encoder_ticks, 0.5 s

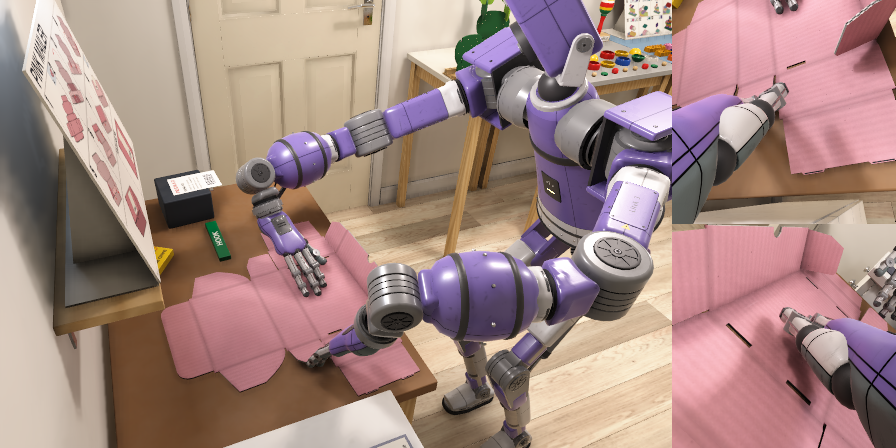R joints 97 18 -52 38 92 -88 -93, 610 -119 783, 2 5 -100, -24 97 4, 30, tips 55 104 75, 27 143 97, 4 155 100, -17 144 99. L joints 113 39 -82 62 96 -76 -47, 614 247 849, -12 30 -94, -37 87 33, 25, tips 56 -104 74, 27 -141 100, 1 -146 109, -18 -145 97. Torso joints 348. Base. Camera 892 690 1538, -35 -73 -59, -91 41 2
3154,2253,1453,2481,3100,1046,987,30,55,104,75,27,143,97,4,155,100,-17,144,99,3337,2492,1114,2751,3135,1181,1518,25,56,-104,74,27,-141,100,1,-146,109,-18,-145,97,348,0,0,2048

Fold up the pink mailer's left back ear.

3156,2242,1415,2481,3052,1060,1011,15,55,104,75,27,140,100,7,124,123,-18,145,96,3242,2561,1183,2757,3206,1267,1414,30,56,-104,74,27,-144,96,5,-155,100,-18,-145,97,348,0,0,2048
